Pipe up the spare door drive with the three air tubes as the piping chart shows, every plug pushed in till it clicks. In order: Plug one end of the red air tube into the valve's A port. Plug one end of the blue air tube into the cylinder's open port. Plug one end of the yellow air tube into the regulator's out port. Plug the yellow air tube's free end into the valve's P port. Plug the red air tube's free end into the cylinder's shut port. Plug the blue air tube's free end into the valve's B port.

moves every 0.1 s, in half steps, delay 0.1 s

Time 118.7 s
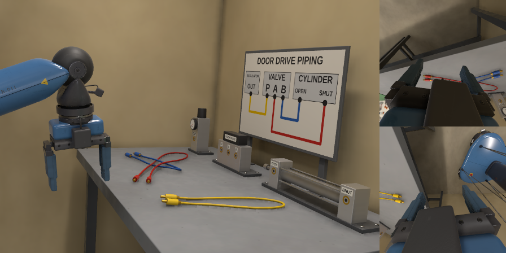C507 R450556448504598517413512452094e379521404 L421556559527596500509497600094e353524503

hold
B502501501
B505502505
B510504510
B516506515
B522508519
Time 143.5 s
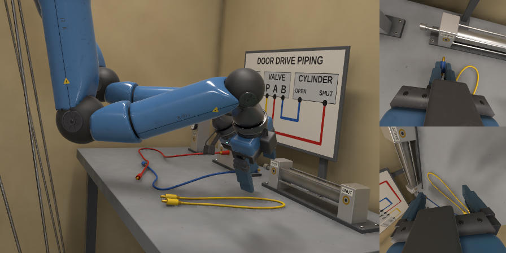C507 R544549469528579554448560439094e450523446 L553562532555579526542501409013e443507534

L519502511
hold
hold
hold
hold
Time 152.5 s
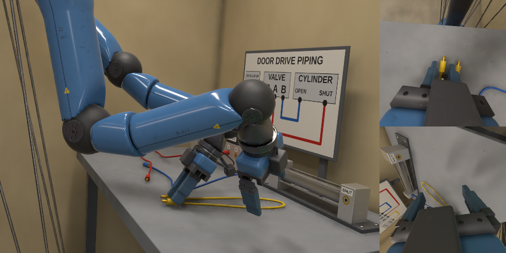C507 R544554447528579554448560439094e455527441 L496576491447583484472500596030e457497524

hold
L500500500500500500470
hold
L500500500
hold
hold
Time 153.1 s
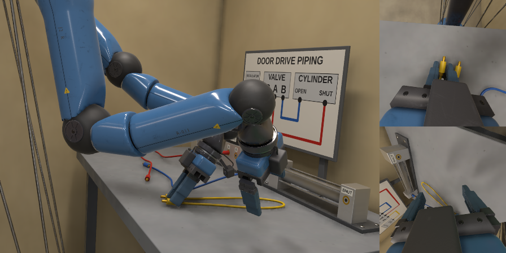C507 R544554447528579554448560439094e455527441 L496576491447583484472500596013e457497524

L500500500
hold
hold
L502486499499492496500
L502472499498486491500
L497466500497482490500
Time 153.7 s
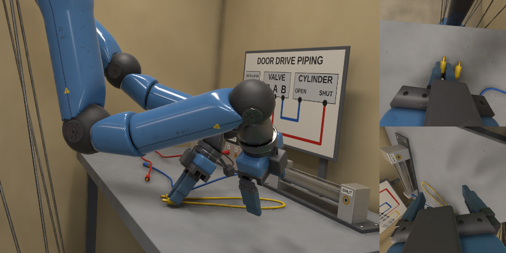C507 R544554447528579554448560439094e455527441 L497573491451585481467502594013e451503526

L498460504495474486500
L499454511492466483500
L499452516489462483500
L498452524491458485500
L496460551491448489500
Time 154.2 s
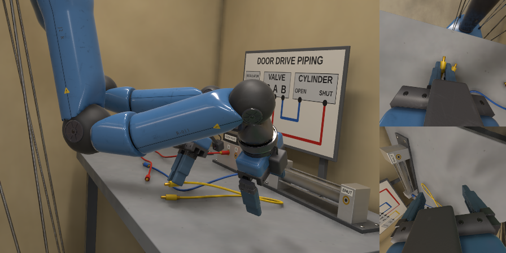C507 R544554447528579554448560439094e455527441 L497562494471589465443513581013e434517535

L497470581492440496500
L498484598494442502500
L497494604496446505500
L497498604498448507500
L500498604498450507500
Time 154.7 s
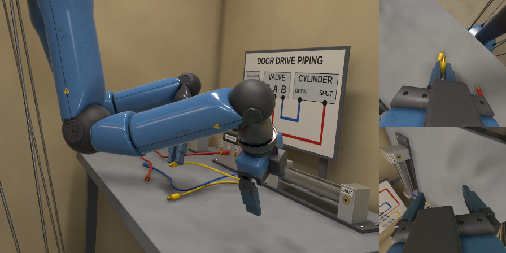C507 R544554447528579554448560439094e455527441 L495556521497587451408517535013e419524546

L500498604499450508500
L498498605499450508500
L498498605499452508500
L499498607499452508500
L499498607499452511500
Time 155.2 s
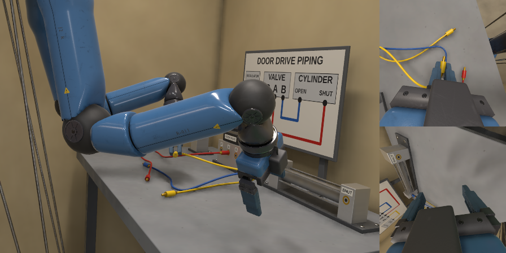C507 R544554447528579554448560439094e455527441 L495556547513586451401511493013e413525553

L499498610499452511500
L499496610500452510500
L499496610500452510500
L498496611501450507500
L496498612499448506500
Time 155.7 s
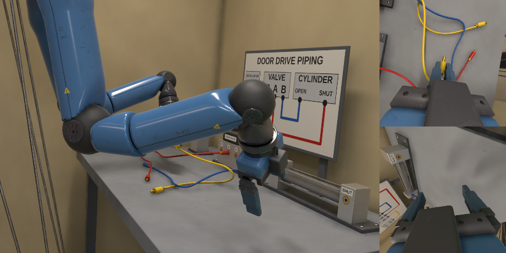C507 R544554447528579554448560439094e455527441 L494555581528587459416500445013e414524561

L496498612501446504500
L496498612502446503500
L494498613502446503500
L496496612502446503500
L496496612504448502500
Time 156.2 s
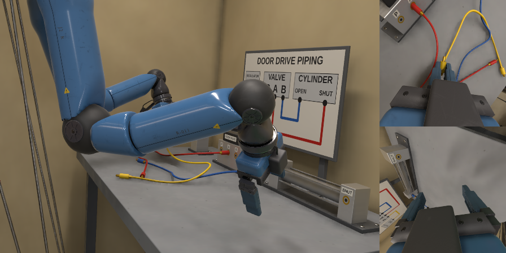C507 R544554447528579554448560439094e455527441 L492554612542588477455498411013e414522569

L494498613504446502500
L493498612502446503500
L493498612502446503500
L498508611502444503500
L502522607502440503500
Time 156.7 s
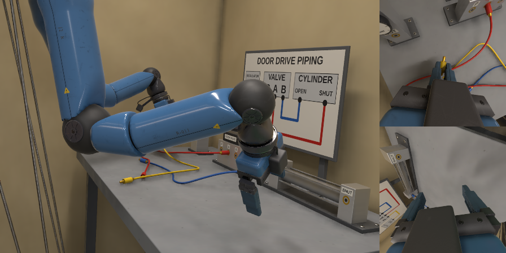C507 R544554447528579554448560439094e455527441 L490555644545589502506498400013e417518579

L515540587502444503500
L528550562504452502500
L535536539503470500500
L534514521503488500500
L523502507
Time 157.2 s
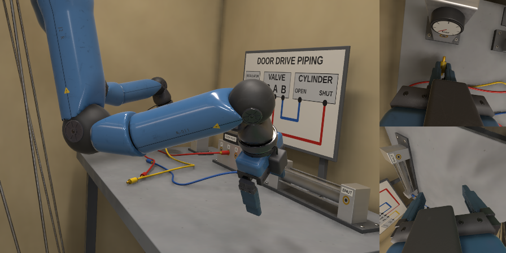C507 R544554447528579554448560439094e455527441 L495564660540590518541500409013e423512586

L508500501500500500500
hold
hold
hold
hold
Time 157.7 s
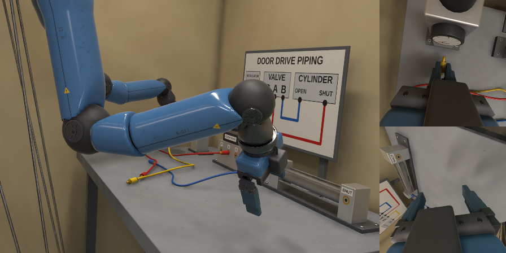C507 R544554447528579554448560439094e455527441 L497564660540590518542500409013e424511587

R500500500
hold
hold
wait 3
L509498508496500508500
L516494518494500518500
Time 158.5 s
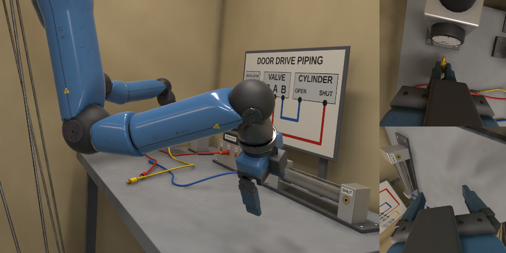C507 R544554447528579554448560439094e455527441 L498564661538591517541500409013e426510588

L519494518494500518500
L521496514496498511500
L517498509498498504500
L512498506498500501500
L511498504
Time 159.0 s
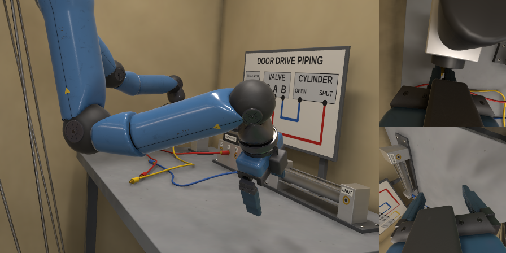C507 R544554447528579554448560439094e455527441 L503563665529595513542500409013e434499596

L513498507
L515500506
L516500508
L513500507
L512500506
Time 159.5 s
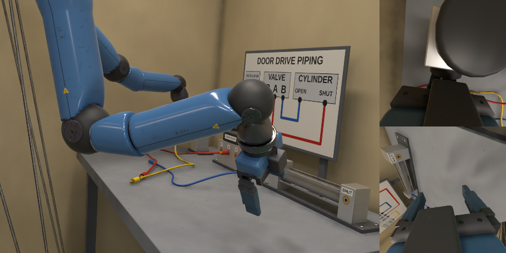C507 R544554447528579554448560439094e455527441 L505563666528595512542499409013e437495599

hold
hold
hold
hold
L505500504
L501500502503500498515
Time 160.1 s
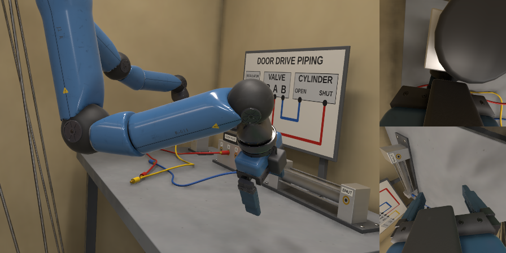C507 R544554446528579554448560439094e455527441 L505563666528595512542499409013e437495599

L500500500502500499506
hold
hold
hold
hold
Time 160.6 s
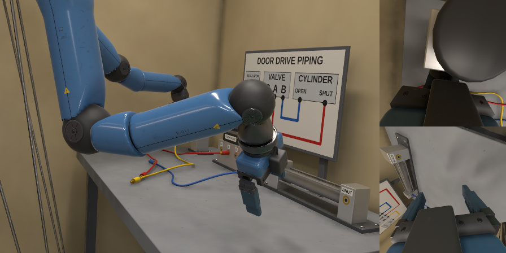C507 R544554447528579554448560439094e455527441 L505563666529595513542500409026e437496598

hold
hold
L496500498
L484502492
L470506488
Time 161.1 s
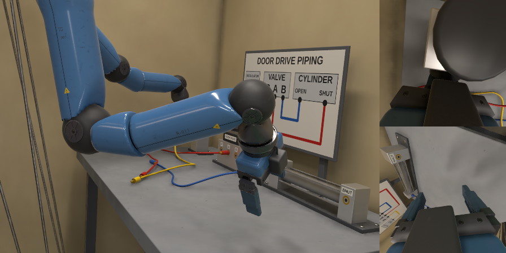C507 R544554447528579554448560439094e455527441 L504563665529595513542500409019e435498597

L466508486
L473506488
L485502494
hold
hold
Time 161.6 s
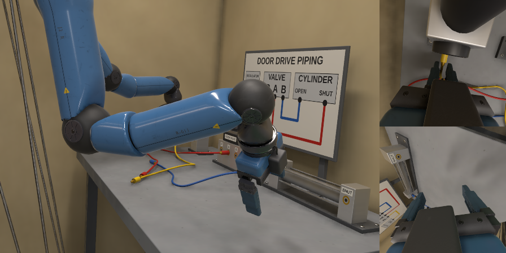C507 R544554447528579554448560439094e455527441 L498565663529595513542500409019e431504593

L500500500500500500481
hold
hold
hold
hold
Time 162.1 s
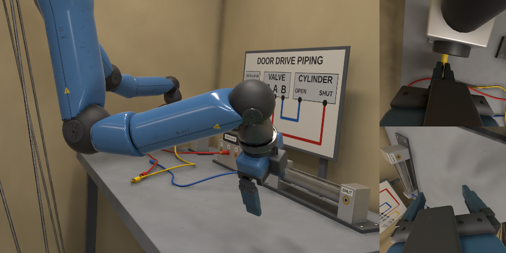C507 R544554447528579554448560439094e455527441 L498565663529595513542500409008e431504593

hold
L507500502
L515498506
L519498508
L520498510
L520498510
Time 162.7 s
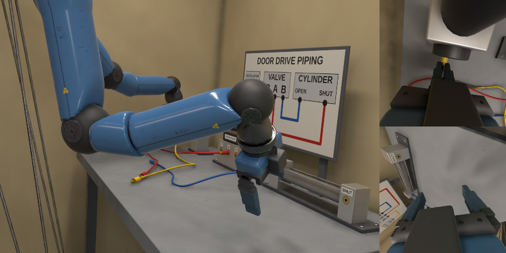C507 R544553447528579554448560439094e455527441 L499565663528595512542500409008e433501595

L515498506
L504498502
L497496500
L496496498
hold
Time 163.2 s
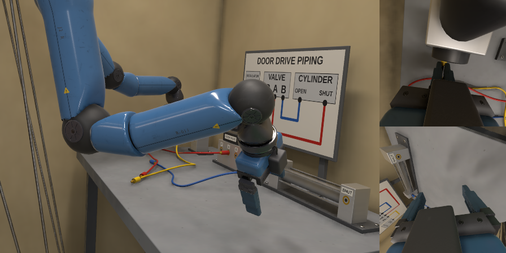C507 R544554447528579554448560439094e455527441 L500565663528595513542500409008e432503594

hold
hold
hold
hold
L499500498500500500522
L500500500
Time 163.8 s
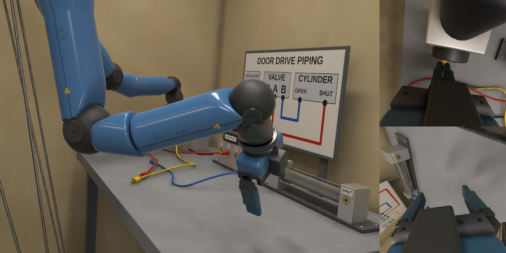C507 R544554447528579554448560439094e455527441 L500565663529595513542500409008e432503594

hold
L499498498
L492490496
L484480492500502500500
L473468478500508500500
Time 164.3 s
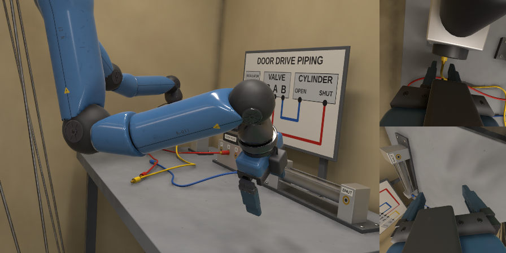C507 R544554447528579554448560439094e455527441 L498563662529595513542500409030e430505593

L465460459501516502500
L469472431501532502500
L478488406501550502500
L481498394501560502500
L479500392501562502500
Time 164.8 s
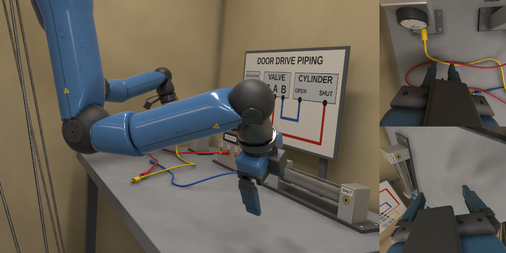C507 R544554447528579554448560439094e455527441 L491556642531595504507502400030e421516580

L479502392500562503500
L479502392500562503500
L478500393502562503500
L478500393503560500500
L478500393503560500500
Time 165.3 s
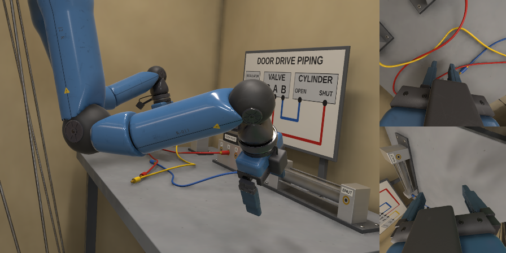C507 R544554447528579554448560439094e455527441 L485557613527596490451504413030e414523566

L478500393504560499500
L476500392506560495500
L476500392508560494500
L476500394509558493500
L475502396509558493500
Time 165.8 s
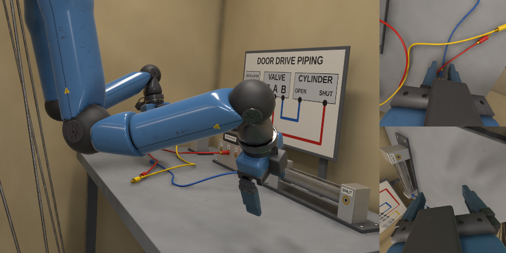C507 R544554447528579554448560439094e455527441 L479556583523596484413513453030e403528552

L476502397509558493500
L477502399508558494500
L478508403506558498500
L477518409506556501500
L477526419505552504500
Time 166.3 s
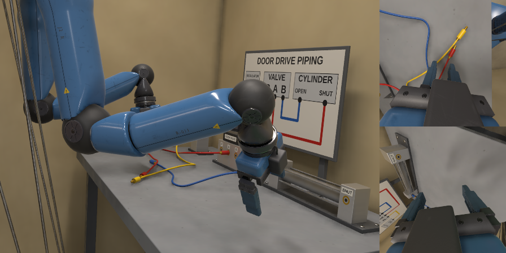C507 R544554447528579554448560439094e455527441 L473558556516597481402518507030e392528545

L480532429504548505500
L485532448502538506500
L489526466501526507500
L494514482501514504500
hold
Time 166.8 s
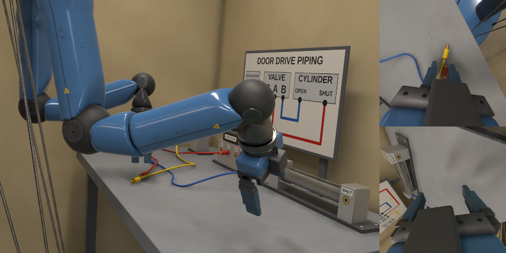C507 R544554447528579554448560439094e455527441 L470565543505598480408512537030e390528545

hold
L500500500
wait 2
L499508496498502507500
L497518492497502512500
L497522490498502514500
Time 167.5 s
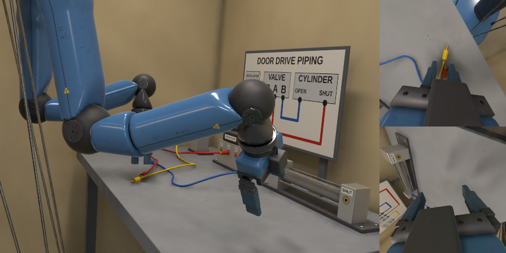C507 R544554447528579554448560439094e455527441 L469568543500598479408508537030e392528545

L497524490497504515500
L494528489497504512500
L493530488499502508500
L493526488
L495520491
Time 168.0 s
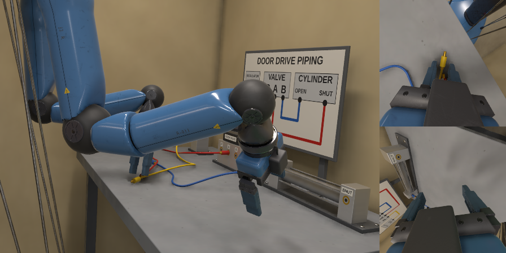C507 R544554447528579554448560439094e455527441 L468575540490597477408500540030e395528545

L496512495
hold
hold
L500500500500500500470
hold
hold
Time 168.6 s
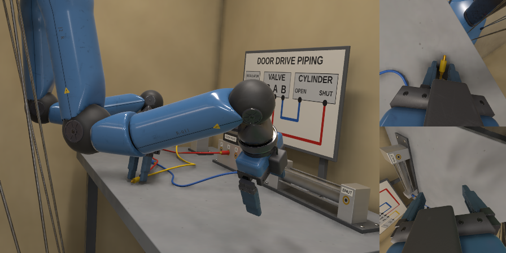C507 R544554447528579554448560439094e455527441 L468577539490597477408500540024e394528545

hold
hold
hold
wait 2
L500478500499490493500
L501452502499480486500
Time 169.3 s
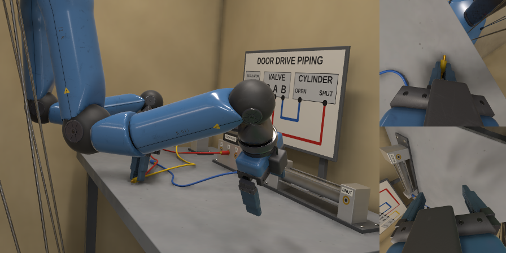C507 R544554447528579554448560439094e455527441 L468573539495597477406504535013e393528545

L503434508499468486500
L507426515497456487500
L511442530497448492500
L517466545496442498500
L522484554495442504500
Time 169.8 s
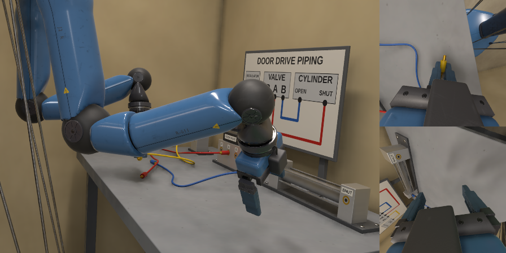C507 R544554447528579554448560439094e455527441 L470559545513596477401511494013e388528544

L521492557495442506500
L520496558496442508500
L520496558498444507500
L523496558498444507500
L527496558498442507500
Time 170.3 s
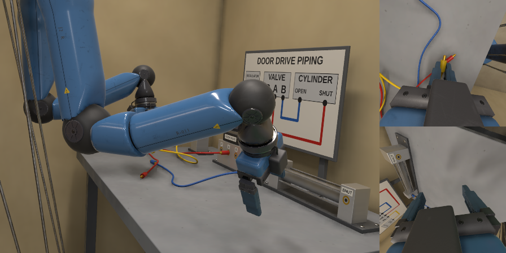C507 R544554447528579554448560439094e455527441 L477558563518597482422503438013e395528546

L533496558498442507500
L537494560498442504500
L539494561500442503500
L547494560500442503500
L557494560500442503500
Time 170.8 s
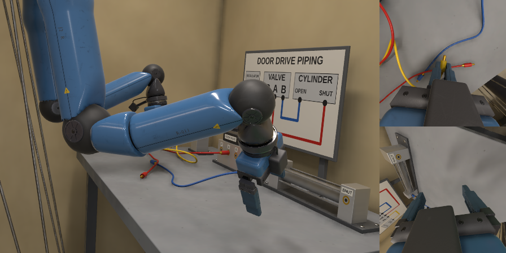C507 R544554447528579554448560439094e455527441 L488556580522597491468499405013e406527552

L567494560500442500500
L577494559502442499500
L581496559502442499500
L580510557500444500500
L575526553500448500500
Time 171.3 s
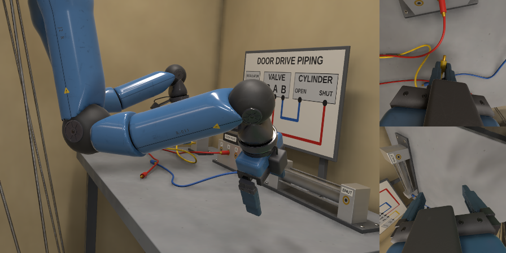C507 R544554447528579554448560439094e455527441 L507557596523597503517499402013e424521560

L564540546502458499500
L552544538502468499500
L542530525502482499500
L534510517502494499500
L519502508
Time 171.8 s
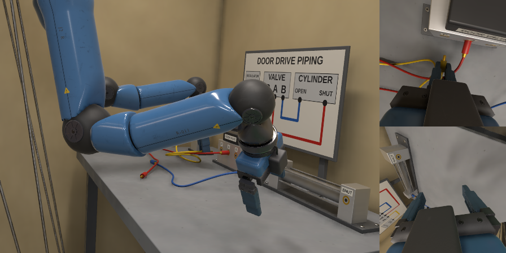C507 R544554447528579554448560439094e455527441 L521565605521597509542499409013e436514566

hold
hold
hold
hold
hold
hold
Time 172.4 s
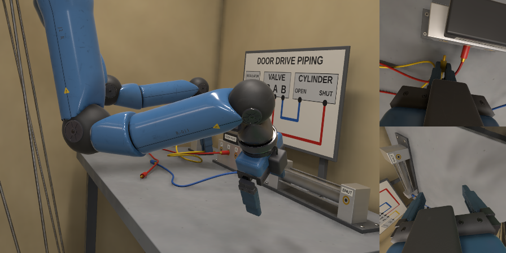C507 R544554447528579554448560439094e455527441 L522565605522597509542499409013e436514566

L509496511
L517492522
L520490522
L517494515
L515498509
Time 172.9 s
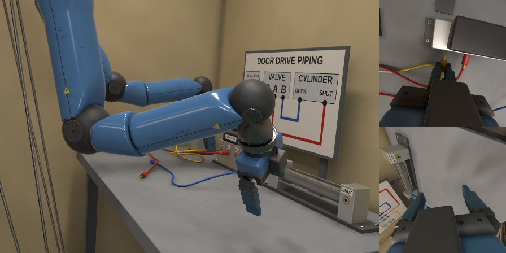C507 R544554447528579554448560439094e455527441 L526564610521597509542499409013e441510569

L512500506
L515498506
L516498508
L516498508
L520500510
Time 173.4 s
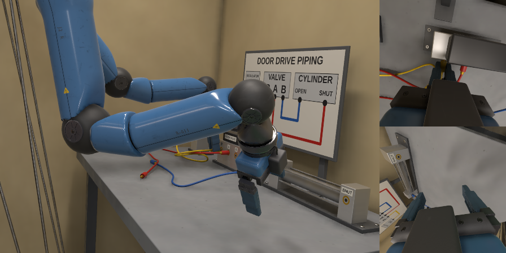C507 R544554446528579554448560439094e455527441 L529564611521597509541499409013e445506571

L520500510502500499500
L520500510
L517500509
hold
L505500504
